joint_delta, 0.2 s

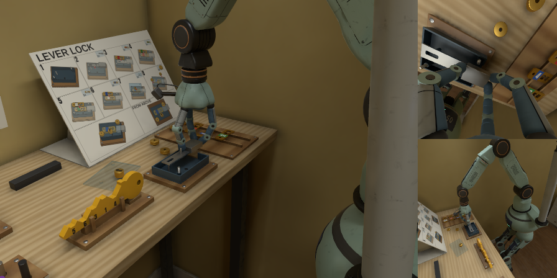R joints -3 24 111 2 38 81, 440 29 57, -1 2 -100, 19 -98 -2, 35, tips 0 -50 146, 8 8 146, -12 9 147. Torso joints 278. Base. Camera -184 575 442, 66 -63 -42, -69 -72 0

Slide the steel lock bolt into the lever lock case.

R498516502495480499485t500521496i496486494m504488495 B500500500
